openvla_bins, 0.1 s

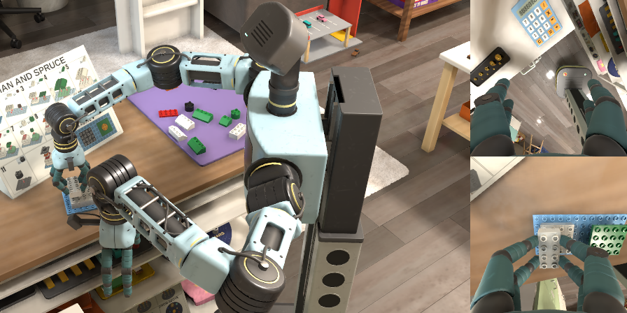R -445 77 1728, -3 78 63, 94 -20 29, 24, tips 19 -19 130, 19 21 131, -19 21 131, -19 -19 131. L -220 209 1231, -3 77 63, 1 -63 78, 112, tips 19 66 131, 19 -66 131, -19 -66 131, -19 66 131. Base. Camera 1231, 3 -78 -63

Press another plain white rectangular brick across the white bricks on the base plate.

128 130 130 129 129 127 22 128 128 128 128 128 128 128 128 128 128 128 128 128 128 128 128 128 128 255 128 128 128 128 128 128 128 128 128 128 128 128 128 128 128
